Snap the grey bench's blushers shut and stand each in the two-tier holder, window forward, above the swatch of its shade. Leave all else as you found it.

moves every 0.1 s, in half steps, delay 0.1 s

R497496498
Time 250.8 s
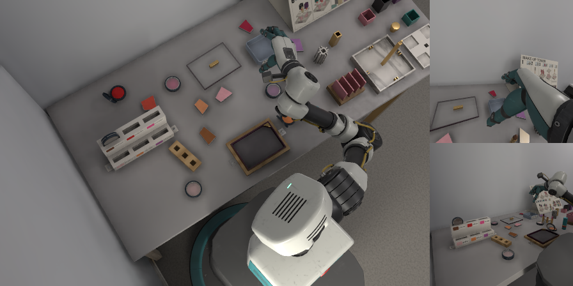C574 R543821419459583538506461592096t515488623i521606624m504606625r487607622l472604602e618842352

Rm500498500
Ri498500500m500481499r500489501l500498501
Ri496500500m500456485r500458494l502476507
Ri495500500m502446462r502437467l506446496
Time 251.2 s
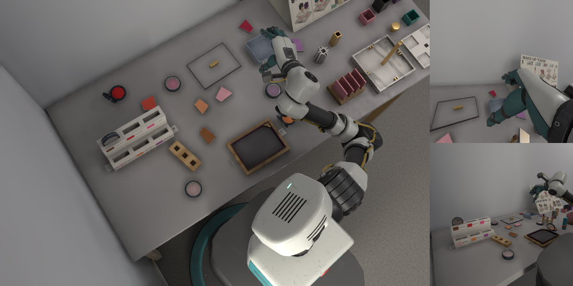C574 R543821419459583538506461592096t515488623i520606624m504593625r487598622l472602604e618841352

Rm502460457r503451448l507440468
Ri498500500m502484470l505463455
Rl501490466
Rm500499494l500500486
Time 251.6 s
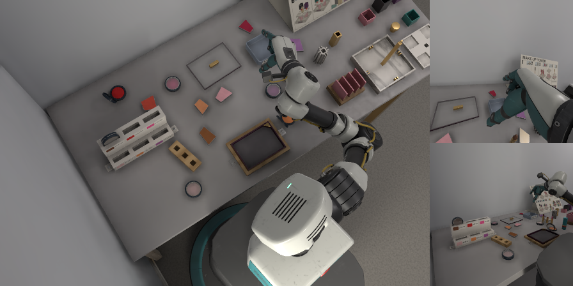C574 R543821419459583538506461592071t515488623i516605624m506544580r490540572l479537570e618841352

Rt500501500i500499500m500500496r500501495l500501494
R494490505502496497500t500505501i500496501m500500497
R487480517505488494500t500505501i500495501
R482468534507478491500r500500499
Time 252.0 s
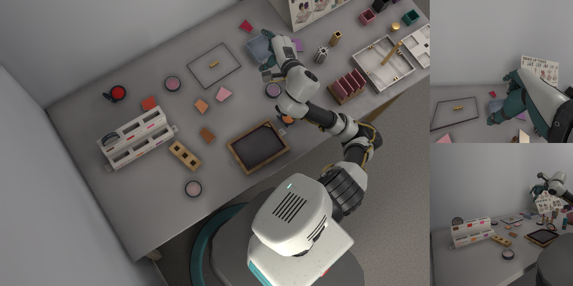C574 R542820420460583538505461592069t515490623i515603624m506544575r490540567l479539560e618841352

R479458547508468486500
R478452554509464485500
R480452555510464487500
R482454552510464490500
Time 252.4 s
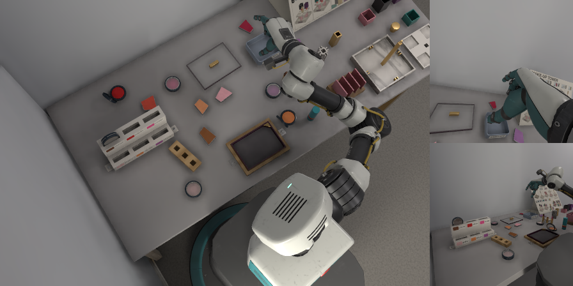C574 R539813428460585534484457589064t515493624i515600625m506544575r490540566l479539560e621830360

R485456552512464491500
R486460550512462491500
R485468549512462491500
R483474545513462490500
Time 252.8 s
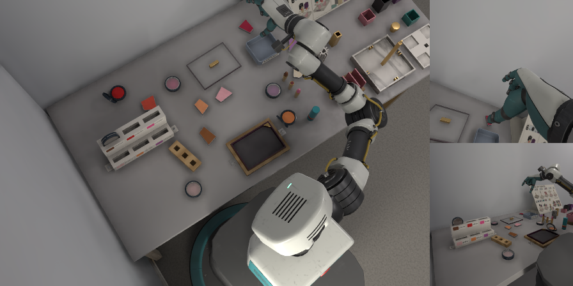C574 R536805441458586529456453576064t515493624i515600625m506544575r490540566l479539560e617825366

R480482543513464490500
R475490539515464491500
R466500534515464491500
R457512530517464491500
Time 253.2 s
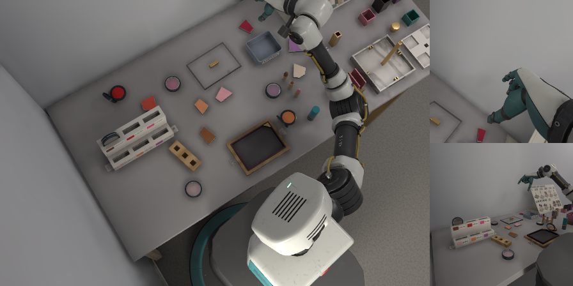C574 R532803450457586525435451558064t515493624i515600625m506544575r490540566l479539560e605824372

R449522524519466489500
R442534516520468490500
R438542508523468490500
R436554504525468491500
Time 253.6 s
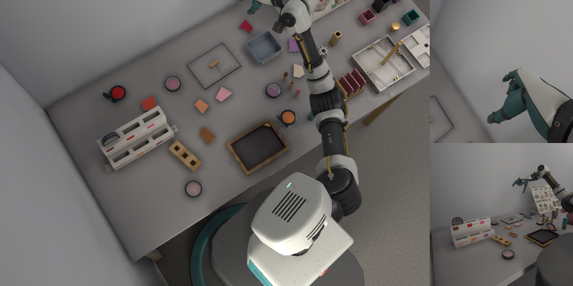C574 R523807454457587525422450538064t515493624i515600625m506544575r490540566l479539560e590824376

R437560497526470492500
R439566491528472494500
R441570485528472494500
R442574480526470495500
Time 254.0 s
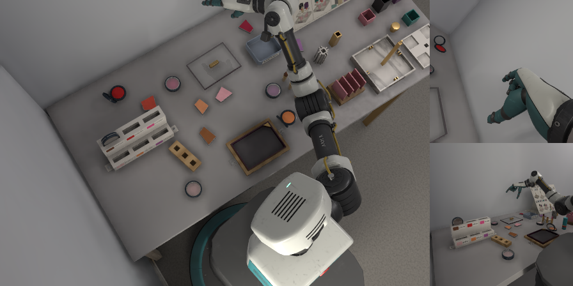C574 R510820455456584531414450512064t515493624i515600625m506544575r490540566l479539560e579828375

R444574477526470495500
R447578474528472496500
R448580472528472496500
R456570476525476497500
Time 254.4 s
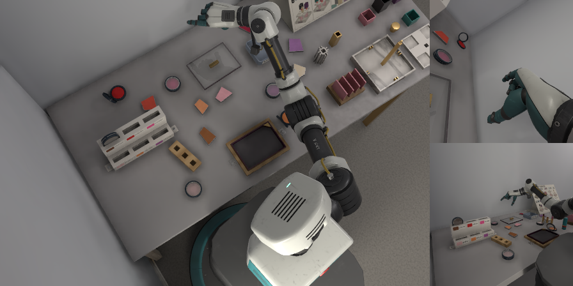C574 R497838451451579537413455481064t515493624i515600625m506544575r490540566l479539560e572833371

R466552479520480497500
R479530484514488498500
R492510491
R498498496
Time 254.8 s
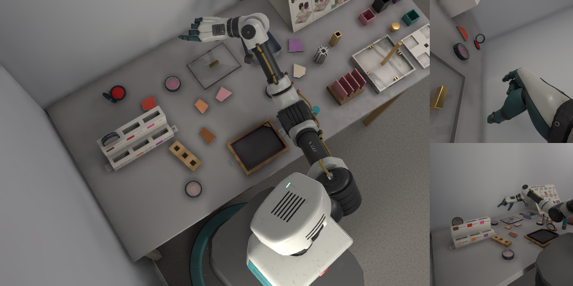C574 R491848448448575541415459466064t515493624i515600625m506544575r490540566l479539560e568836368

hold
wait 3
R501494496
R499492494
R499492494
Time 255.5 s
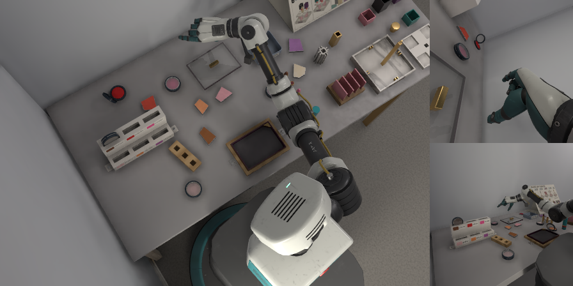C574 R490848448448575541415459466064t515493624i515600625m506544575r490540566l479539560e568836368

hold
hold
hold
B500499505
B498498517
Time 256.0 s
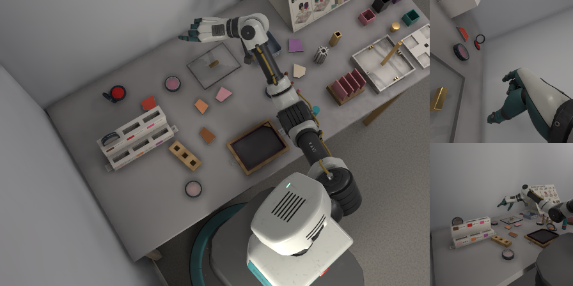C574 R490847447448575541415459466064t515493624i515600625m506544575r490540566l479539560e568837368

B497496533
B496494547
B495492558
B494491567
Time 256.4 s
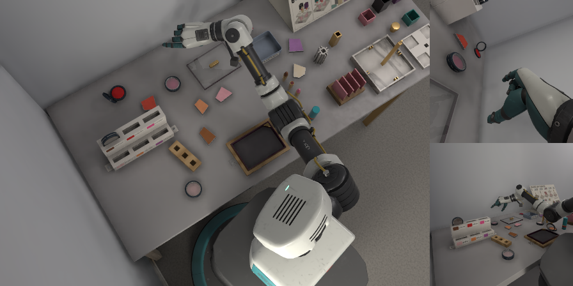C574 R474847440444575535419459457064t515493624i515600625m506544575r490540566l479539560e561836369

B494491572
B494491573
B494491570
B495491564
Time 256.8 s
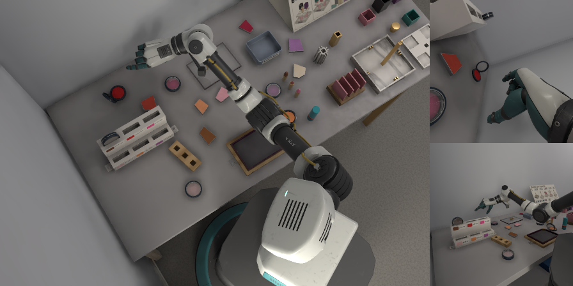C574 R444847421438575522430459441064t515493624i515600625m506544575r490540566l479539560e544836370

B496493555
B497495542
B498497527
hold
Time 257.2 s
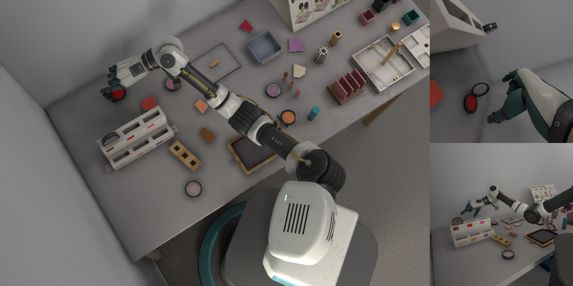C574 R425847404435575513440459431064t515493624i515600625m506544575r490540566l479539560e531836368

hold
hold
R501522498 B500500501
R503550500500498500500
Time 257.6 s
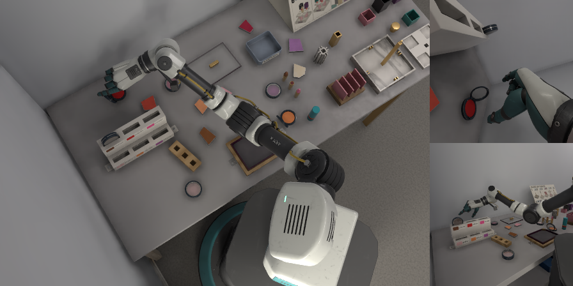C574 R424847403435575512440459431064t515493624i515600625m506544575r490540566l479539560e529837367

R503566500
R502558501
R503540500
R502522497t500502500i500498500
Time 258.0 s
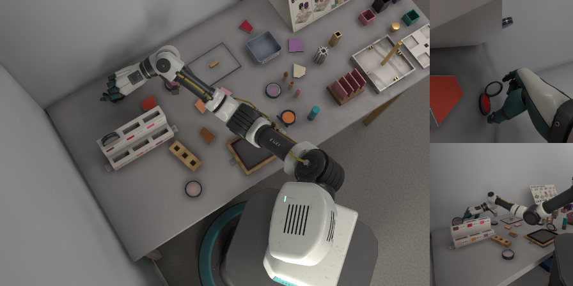C574 R424859403435575511441459430064t515493624i515600625m506544575r490540566l479539560e529838366

R502508497t500506501i500493501m500500499r500500499l500500499
R501502498t501510502i500490502m500500497r500500497l501500497
R503502500t501513502i500488502m500500497
R503502500t502512501i500490501m500500497r500500497l501501497
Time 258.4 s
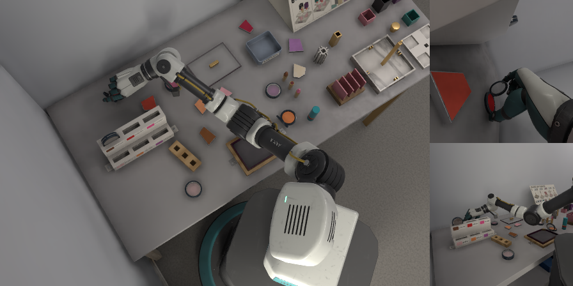C574 R424862403435575512441460430054t514499625i515592626m506544573r490540564l479539558e529838366

R504502501m500500497r500500497l501500497
R504500501t502505500i500496500m500500497r500500497l500500498
R504498501t502504500i500497500m500500497r500500497l500500498
R504498501t502504499i500496499m500500497r500500497l500500498
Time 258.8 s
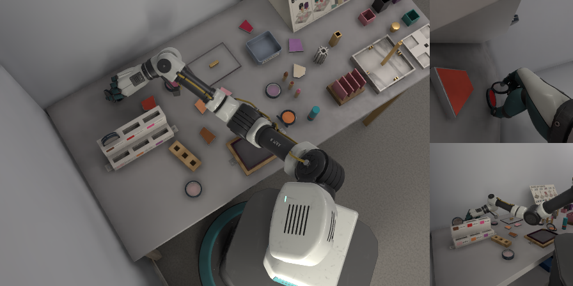C574 R425863404435575512441460430040t514509626i515584627m506544569r490540561l479539555e530838366

R506498502499500502500m500500497l500501498
R505498504498500503500t501505499i500495499m500500497r500501498l500501498
R505498504495500504500t501508499i500493499m500500497
R505496504495500504500t501505499i500496499
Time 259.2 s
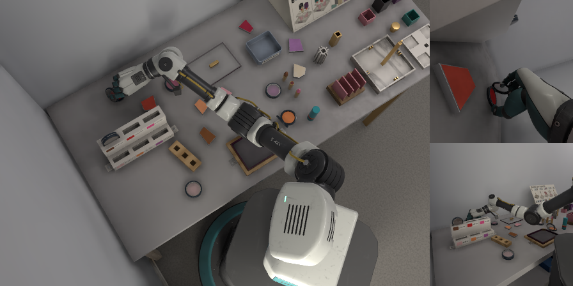C574 R425863405434574511441458430033t514514625i516579626m506544565r491540558l479540552e530838367

R508496503496500505500t501501500i500500499m500500501r499500501l500500501
R508496503496500505500t500498500i500503500m500500506r499500504l501499505
R508498503496500505500t500496500i500503500m500500509r500499504l500499504
R506498502495500504500t500500501i500499500m500500508r500499507l500499506
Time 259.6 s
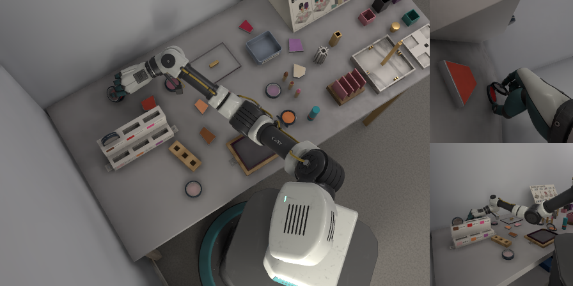C574 R426864406432573508443454432027t515518624i515577625m506544568r490541560l479540555e532838368

R506500502495500504500t500500501r500500502l500500502
R506500502495500504500m500500502r500500502l500500502
Rt501498500r500500502l500500501
Rt501497500
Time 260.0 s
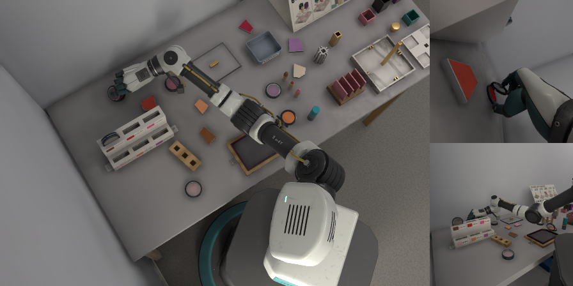C574 R427864407430571506444450434025t514520625i515576625m506544574r490540564l478539558e532837370

R501498498t501496500
Rt501495500
hold
R503494500506500495500t501482500i499512500
R504486501515500487500t501478499
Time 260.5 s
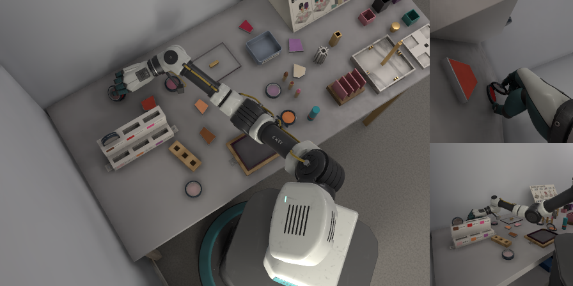C574 R427864407430571506444450434026t515519624i515576625m506544574r490540566l478539559e532837370

R504478501526500480500t502478499
R506474502528500476500t502485499i500503500
R508474506530500475500t500499500
R513480513530502475500t499507501
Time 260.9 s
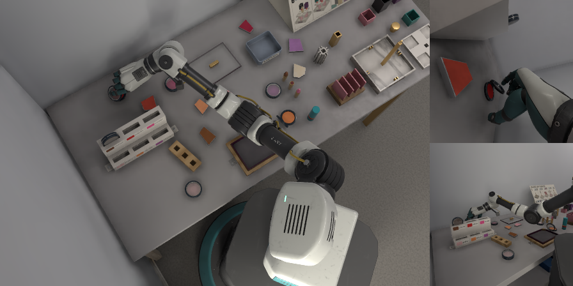C574 R428860409440578518439470427055t516496623i515588625m506544574r490540566l478539559e531837368

R519492517531502476500t499509501
R521504522531500476500
R520512520526500480500
R515514514518500483500
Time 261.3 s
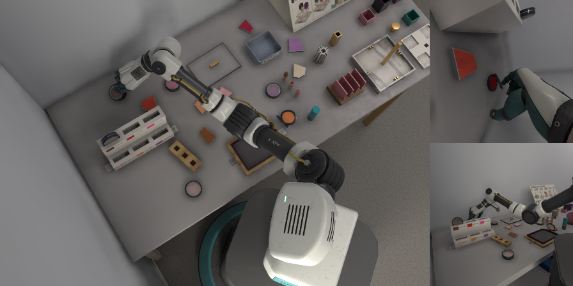C574 R433860414454582535435497424046t515505624i515588625m506544574r490540566l478539559e527836366

R511516506510500490500
R504518501
R503524500
R501530498
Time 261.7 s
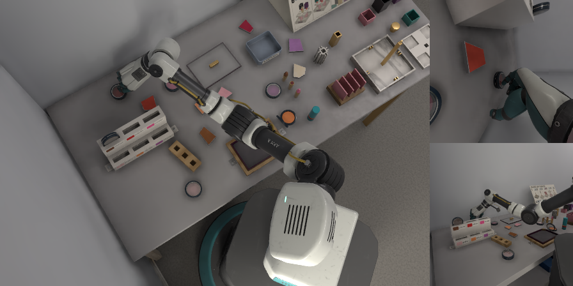C574 R434863415458581540435505424046t515505624i513589625m506544574r490540566l478539559e526836365

R503534500i503499501
R501536498i504499501
R501536498i505499501
R501536498
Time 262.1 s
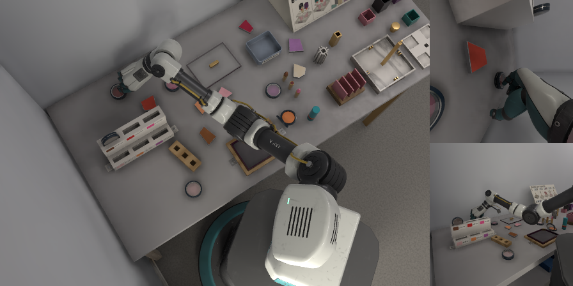C574 R434864415456580540435502424046t515505624i512589625m506544574r490540566l478539559e526837365

R500520500i506499501
R496494502
R496472502i507498502
R498460499i506497502
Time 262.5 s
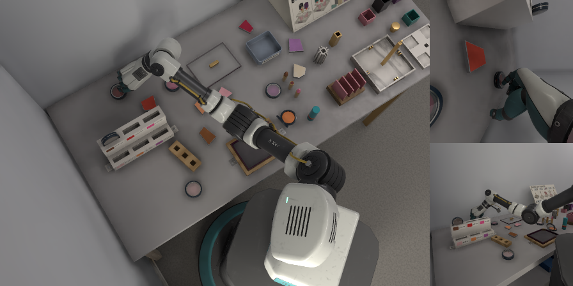C574 R434863416457581539435503424046t515505624i515590625m506544574r490540566l478539559e526836365

R502458494498506496500i502498501
R506468492490516497500i497500499
R505478494480524497500
R504484495475526496500i497501499
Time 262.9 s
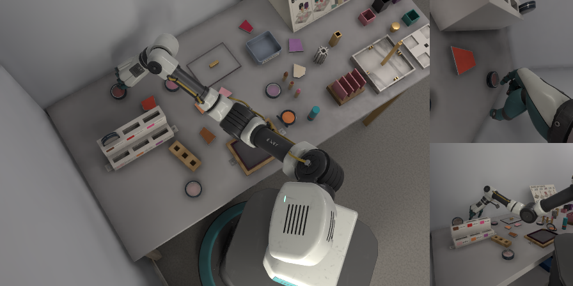C574 R434857415461584539432503427045t515505624i518587626m506544574r490540566l478539559e524835366

R502484497474528498500
R501484496474530498500
R502482494474530498500
R501482493473528499500
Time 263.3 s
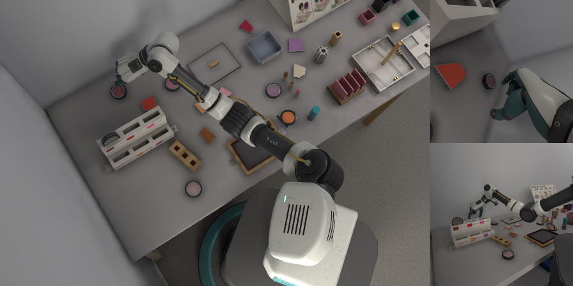C574 R435855415471591529417491444046t515505624i515588625m506544574r490540566l478539559e524834366

R501482493471528498500
R499480494471530498500
R499480494474530498500
R499480494474528498500
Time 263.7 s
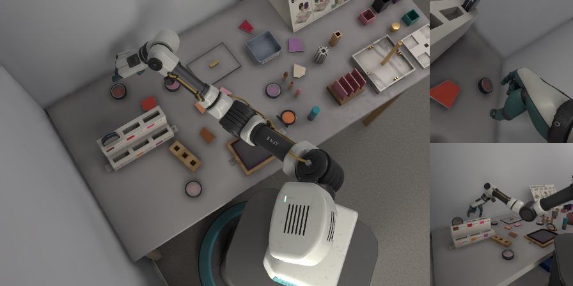C574 R435852413477596515408483465046t515505624i515588625m506544574r490540566l478539559e524833367

R499480494473528499500
R499480494473528499500
R499480494473528499500
R496480495473528499500
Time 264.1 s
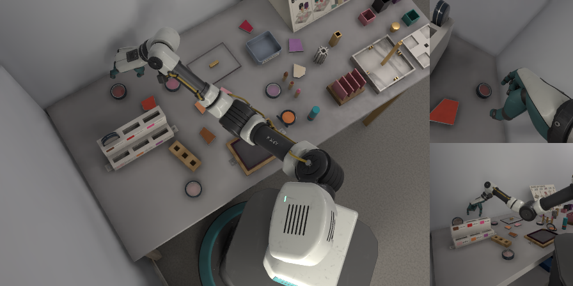C574 R434849412479598501403479487046t515505624i515588625m506544574r490540566l478539559e524832367

R496478495472528501500
R496478495472528501500
R498476496472528501500
R497476498472528501500
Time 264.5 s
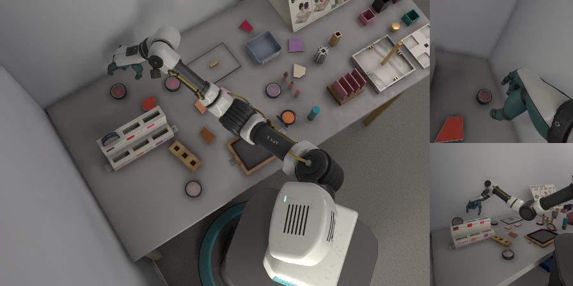C574 R433845411478596486403479511046t515505624i515588625m506544574r490540566l478539559e524832368

R497476498472528501500
R494476498472528501500
R496476499472526501500
R496476499472526501500
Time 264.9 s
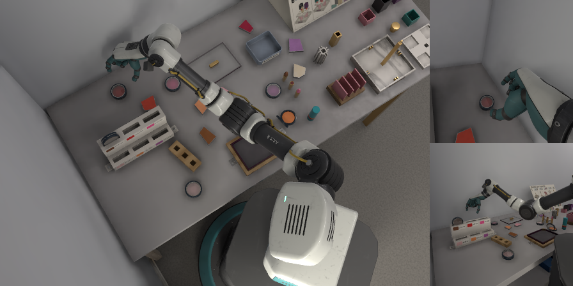C574 R432841411473592471407483534046t515505624i515588625m506544574r490540566l478539559e524831368

R496476499472526501500
R496476499472528501500
R496474499472526501500
R496476499472526501500
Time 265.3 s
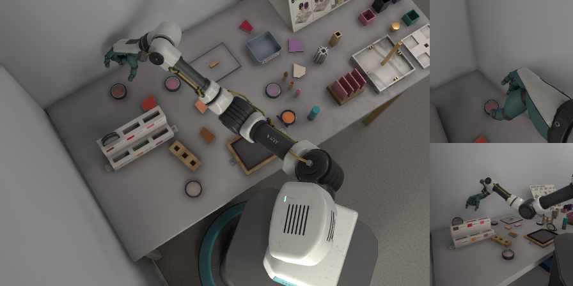C574 R430836411466584459416491553046t515505624i515588625m506544574r490540566l478539559e523830369

R496478499476522502500
R497484500483516502500
R500488500490508503500
hold
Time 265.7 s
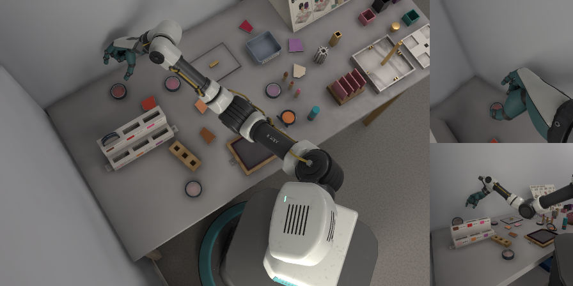C574 R429833411459577452424499565046t515505624i515588625m506544574r490540566l478539559e523829369

hold
hold
R501502496511492499500
R502510497523484500500
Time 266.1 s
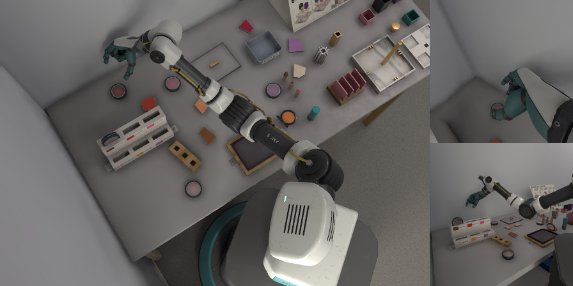C574 R429833411458577451424500565046t515505624i515588625m506544574r490540566l478539559e523829369

R504514495529478502500
R505516496532474502500
R505514496532474502500
R505516496530476500500
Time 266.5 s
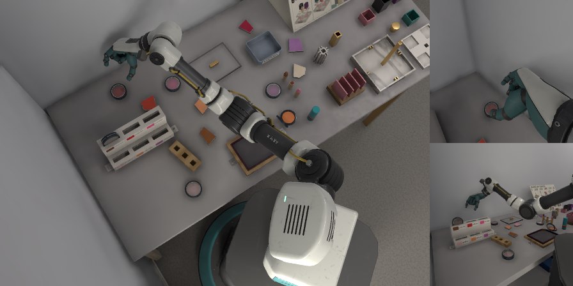C574 R430837411465585462415487550046t515505624i515588625m506544574r490540566l478539559e524830369

R505516496530476500500
R505514496532474502500
R505514496532474502500
R505516496532476502500
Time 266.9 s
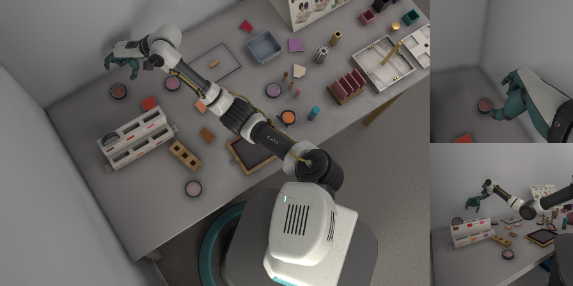C574 R431841412470592475407478531046t515505624i515588625m506544574r490540566l478539559e524831368

R505516496530476500500
R505516496530476500500
R505516496530476500500
R506518495532476502500
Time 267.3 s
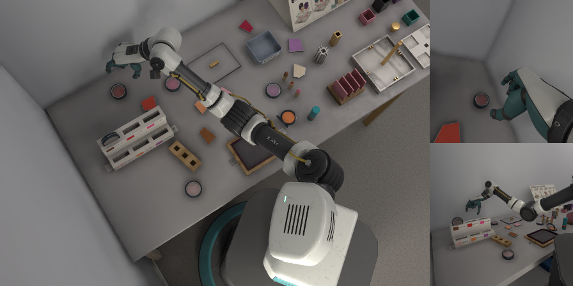C574 R432845412472596490404473510046t515505624i515588625m506544574r490540566l478539559e525833367

R506516495532474502500
R506516495532474502500
R505516496530474500500
R505518496530476500500
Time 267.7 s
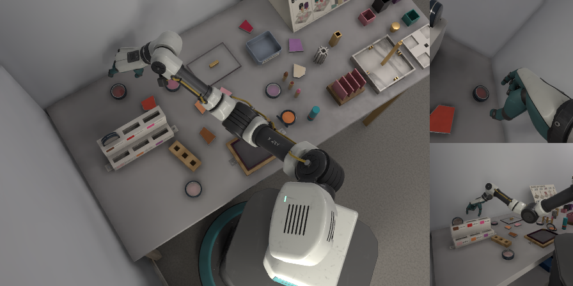C574 R433848412472596505404473489046t515505624i515588625m506544574r490540566l478539559e526835366

R507518498530476500500
R508518496532476502500
R508516496532474502500
R508518496532474502500
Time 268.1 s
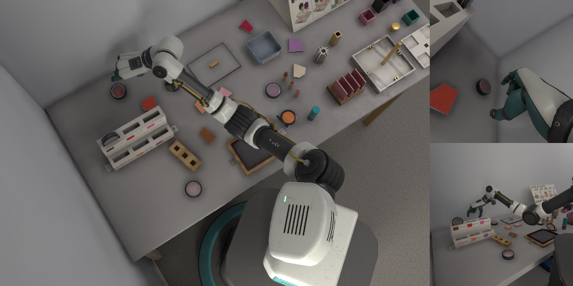C574 R434853413469592522409478465046t515505624i515588625m506544574r490540566l478539559e528838365

R508520496530474500500
R507520498530476500500
R507518498530476500500
R507518498530476500500
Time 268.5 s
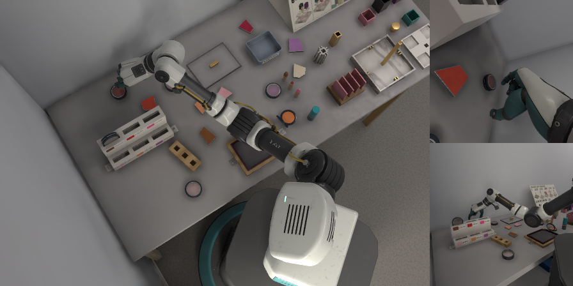C574 R435857413464587534416486448046t515505624i515588625m506544574r490540566l478539559e530841364

R507518498530476500500
R508518499528480496500
R507512501522488494500
R506510502513494493500
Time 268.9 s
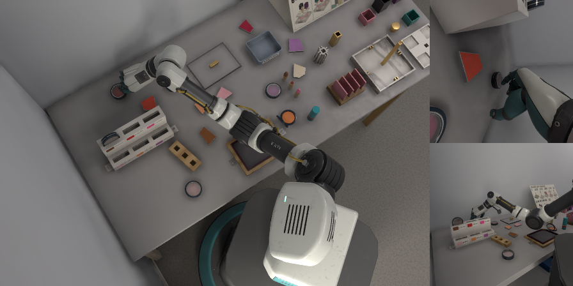C574 R436862414458579546426501432046t515505624i515588625m506544574r490540566l478539559e532843363

R504518501
R503528500
R503538500
R503544500
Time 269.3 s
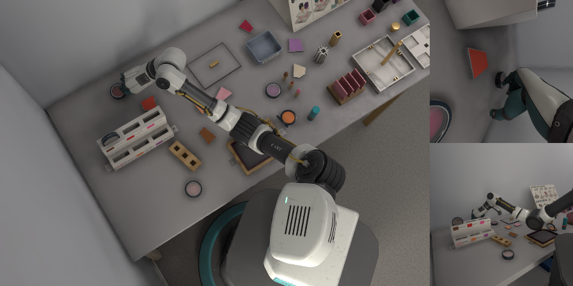C574 R436864414458577548428504431046t515505624i512588625m506544574r490540566l478539559e531844362

R503548500i504500501
R503552500
Ri505500502
R500542500i506500502
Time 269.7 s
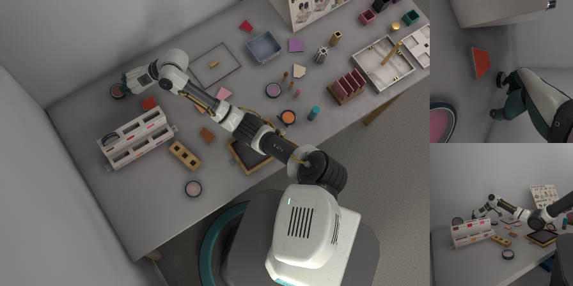C574 R437865414455575548427501431046t515505624i512588624m506544574r490540566l478539559e533844362

R498512503
R494478505i507500501
R495460504i508500501
R500452497502502494500
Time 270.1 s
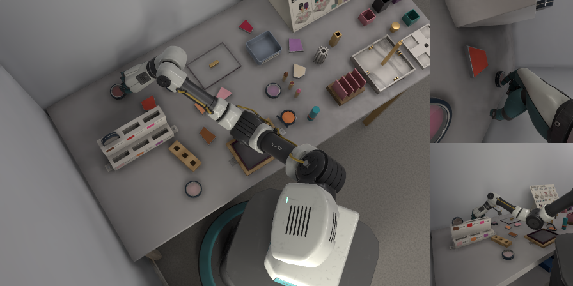C574 R436863415458578547428503431046t515505624i517589626m506544574r490540566l478539559e531843363

R505458494494510498500i498500500
R503470492483518499500i496500499
R500480497476522499500i496500499
R497482498473524499500
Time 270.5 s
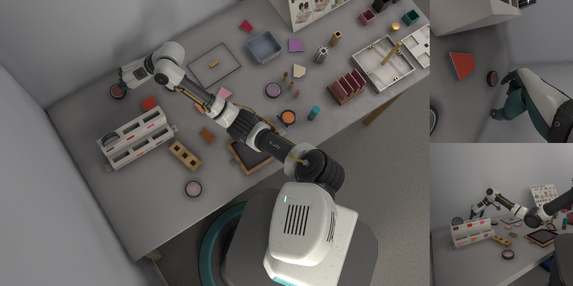C574 R436856415463582545422499437046t515505624i516588626m506544574r490540566l478539559e529841363

R497482498470526500500i499500500
R498480496470528500500
R498478496472526501500
R498478496472526501500
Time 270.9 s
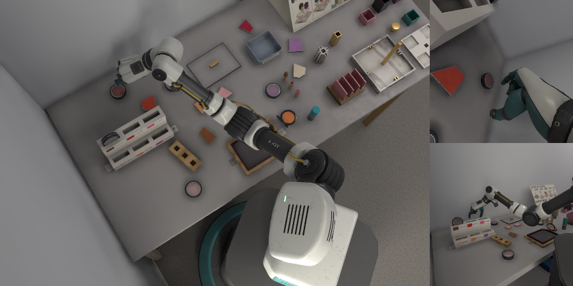C574 R436854414470589534413489451046t515505624i515589625m506544574r490540566l478539559e528839364

R497480498470526500500
R497480498470526500500
R497480498472526501500
R497480498472524501500
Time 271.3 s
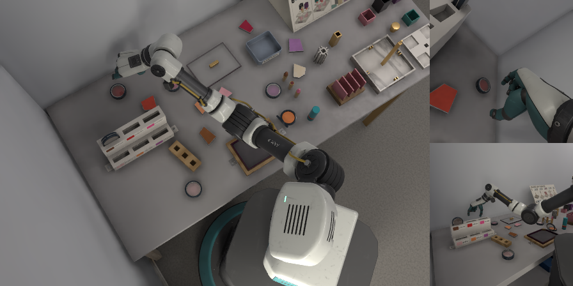C574 R435850414475595518406480474046t515505624i515588625m506544574r490540566l478539559e526836365

R497478498470524500500
R497478498470526500500
R498478496472526501500
R497478498472526501500
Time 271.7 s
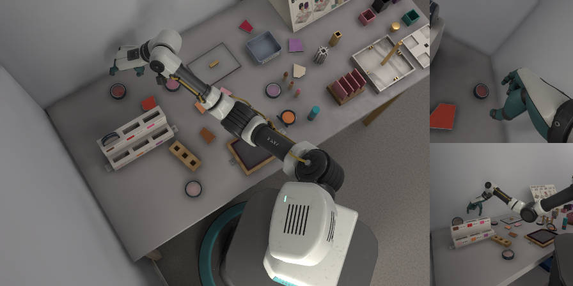C574 R434847413477597502403477495046t515505624i515588625m506544574r490540566l478539559e525834367

R497478498470524502500
R497478498469524501500
R498478499469526501500
R497476498470526500500
